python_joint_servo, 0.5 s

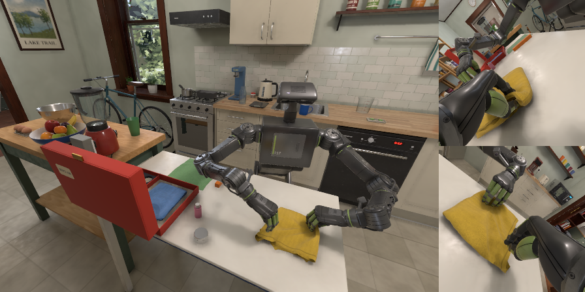R joints 66 42 -54 93 96 -65 -30, 527 -106 865, 8 20 -98, 32 92 22, 0, tips 13 47 121, 24 51 126, 3 49 125, -13 50 122, -27 53 109. L joints 64 35 -59 80 122 -81 -72, 461 74 826, -13 -35 -93, 30 87 -38, 3, tips 15 -35 124, 21 -52 126, 6 -52 126, -13 -45 120, -28 -49 109. Torso joints 273. Base. Camera 1088 -211 1469, -88 -14 -45, -17 99 1
right.servo_j([1.159, 0.734, -0.948, 1.619, 1.669, -1.135, -0.522])
right.gripper.move(0.000)
right.move_thumb(0.013, 0.047, 0.121)
right.move_index(0.024, 0.051, 0.126)
right.move_middle(0.003, 0.049, 0.125)
right.move_ring(-0.013, 0.050, 0.122)
right.move_little(-0.027, 0.053, 0.109)
left.servo_j([1.119, 0.613, -1.028, 1.392, 2.135, -1.412, -1.254])
left.gripper.move(0.003)
left.move_thumb(0.015, -0.035, 0.124)
left.move_index(0.021, -0.052, 0.126)
left.move_middle(0.006, -0.052, 0.126)
left.move_ring(-0.013, -0.045, 0.120)
left.move_little(-0.028, -0.049, 0.109)
torso.move(0.273)
base.move(0.000, 0.000, 0.000)

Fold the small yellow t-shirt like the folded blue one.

right.servo_j([1.185, 0.729, -0.980, 1.614, 1.639, -1.187, -0.495])
right.gripper.move(0.035)
right.move_thumb(0.012, 0.019, 0.123)
right.move_index(0.025, 0.073, 0.128)
right.move_middle(0.002, 0.073, 0.127)
right.move_ring(-0.012, 0.068, 0.122)
right.move_little(-0.028, 0.073, 0.110)
left.servo_j([1.118, 0.613, -1.029, 1.393, 2.134, -1.410, -1.254])
left.gripper.move(0.000)
left.move_thumb(0.021, -0.077, 0.099)
left.move_index(0.018, -0.024, 0.111)
left.move_middle(0.005, -0.038, 0.118)
left.move_ring(-0.012, -0.041, 0.118)
left.move_little(-0.028, -0.050, 0.109)
